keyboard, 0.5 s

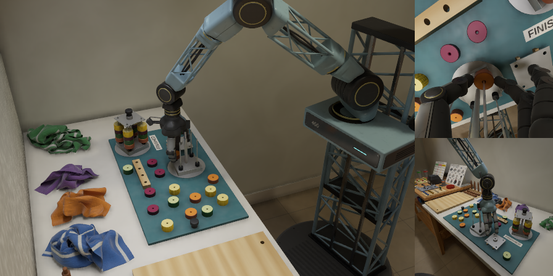R -129 1033 1477, 1 100 2, 16 -2 99, 40, tips 0 -33 176, 30 95 176, 0 31 178, -30 102 174. Camera 1104, 0 55 84, 100 0 0

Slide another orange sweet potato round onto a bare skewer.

> a1 r54 q3 z9 thumb 0 -2 0 index 0 22 -14 middle 0 3 0 ring 0 17 -13
